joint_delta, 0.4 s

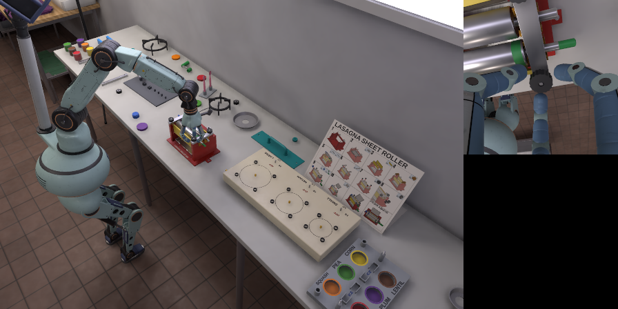R joints 52 28 87 7 60 81, 331 -425 149, 0 -1 -100, -72 -69 1, 36, tips 0 -26 146, 22 13 147, -23 13 147. Torso joints 261. Base. Camera -436 -1447 1250, 51 51 -69, 71 -70 0

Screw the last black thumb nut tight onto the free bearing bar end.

R500499502502497001501t500500500i501501499m500500499
